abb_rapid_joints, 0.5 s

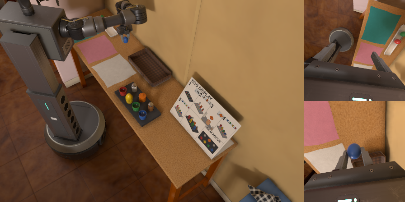R joints 96 62 -114 113 -71 -5 95, 431 -428 128, 0 0 -100, 70 -72 0, 39. L joints 136 13 -118 126 -51 28 -114, 401 105 350, 0 0 -100, 72 -70 0, 110. Torso joints 816. Camera -1042 -934 1486, 57 11 -82, 21 -98 1
T_ROB_R: MoveAbsJ [96.0,62.4,-114.0,112.8,-71.3,-4.7,94.8], vmax, fine, tool0;
T_ROB_R: g_MoveTo 38.6;
T_ROB_L: MoveAbsJ [136.2,13.4,-118.2,125.6,-51.2,27.7,-113.6], vmax, fine, tool0;
T_ROB_L: g_MoveTo 110.0;
Set_torso [815.6];

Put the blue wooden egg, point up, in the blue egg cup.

T_ROB_R: MoveAbsJ [97.7,82.2,-113.6,121.4,-75.7,-7.3,83.9], vmax, fine, tool0;
T_ROB_R: g_MoveTo 36.6;
